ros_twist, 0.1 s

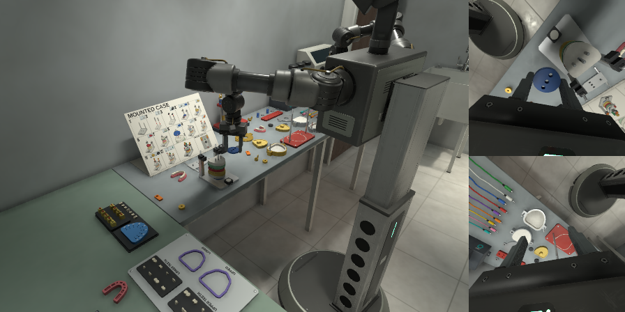R 435 -368 251, 0 0 -100, -85 53 0, 81. L 430 323 137, -1 0 -100, 81 59 -1, 51. Base. Camera -458 1040 755, 67 -55 -50, -63 -78 0

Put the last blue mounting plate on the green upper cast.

right_twist: {linear: {x: 0.000, y: 0.000, z: 0.000}, angular: {x: 0.00, y: 0.00, z: 0.00}}
right_gripper: {position: 0.081}
left_twist: {linear: {x: 0.037, y: 0.169, z: 0.041}, angular: {x: -0.02, y: 0.04, z: -0.63}}
left_gripper: {position: 0.041}
cmd_vel: {linear: {x: 0.000, y: 0.000}, angular: {z: 0.00}}
